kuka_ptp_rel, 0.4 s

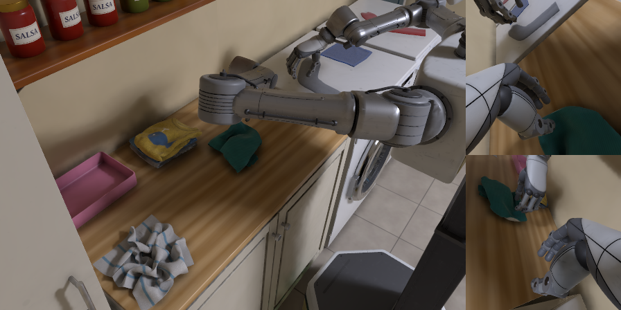R joints 56 67 -61 131 56 -51 27, 580 -147 162, 13 2 -99, 59 80 9, 40, tips 14 23 134, 24 79 135, 6 79 135, -11 79 131. L joints 82 56 -92 114 80 -39 -5, 611 100 94, 11 15 -98, -17 98 13, 28, tips 15 -29 135, 25 -73 135, 6 -73 135, -12 -73 131. Torso joints 763. Base. Camera -101 976 915, 50 -55 -67, -74 -67 0

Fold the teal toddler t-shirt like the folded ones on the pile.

R: GRIP(39.9)
L: PTP_REL {A1 -2.24, A2 4.00, A3 2.11, A4 3.89, A5 -7.74, A6 0.10, A7 16.03}
L: GRIP(34.8)
L: SET_thumb({thumb_x 0.3, thumb_y 0.1, thumb_z -0.1})
L: SET_index({index_x 0.1, index_y -0.2, index_z 0.0})
L: SET_middle({middle_x 0.2, middle_y -0.3, middle_z 0.0})
L: SET_ring({ring_x 0.1, ring_y -0.4, ring_z 0.0})
